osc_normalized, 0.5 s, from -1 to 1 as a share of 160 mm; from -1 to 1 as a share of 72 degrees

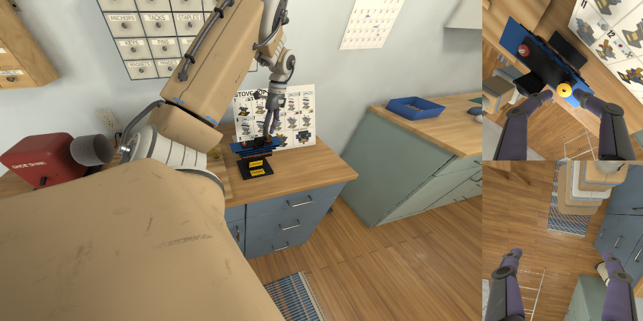R 295 -181 255, 0 0 -100, 0 100 0, 126, tips 0 -74 146, 0 74 147. L 379 516 181, -14 -12 -98, 82 54 -18, 32, tips 0 25 146, 0 -24 147. Base. Head 65 42. Camera 54 77 520, 31 67 -67, 91 -42 0

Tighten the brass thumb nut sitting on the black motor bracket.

[0.000, 0.000, 0.000, 0.000, 0.000, 0.000, -1.00, 0.000, 0.000, 0.000, 0.000, 0.000, 0.000, -0.002, 0.002, -0.045, 0.111, 0.086, 0.752, 0.50, 0.000, 0.000, 0.000, 0.000, 0.000, 0.000, 0.000, 0.000, 0.000, 0.000, 0.000]
